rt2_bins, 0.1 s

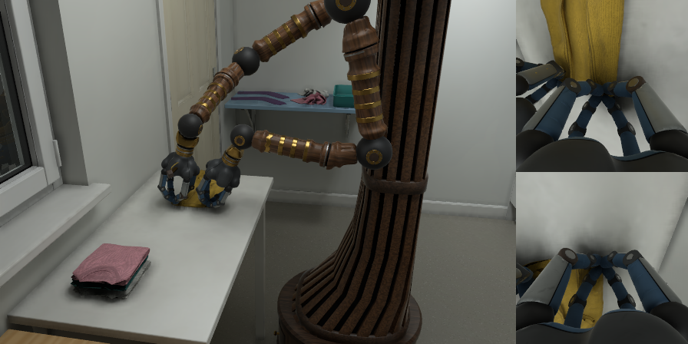R 650 217 821, 28 2 -96, 67 -72 18, 6, tips 0 -15 175, 9 -1 171, 0 11 173, -12 1 173. L 521 221 822, 47 -5 -88, -63 -71 -30, 5, tips 0 14 175, 9 1 172, 0 -11 172, -12 -2 173. Base. Camera 82 1592 1521, 17 -91 -38, -98 -18 -1

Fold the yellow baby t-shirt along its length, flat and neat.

0 128 128 128 128 128 128 255 128 128 128 127 128 128 128 127 128 128 128 128 128 128 128 128 128 128 255 128 127 127 126 128 128 127 130 128 130 128 127 128 128 128
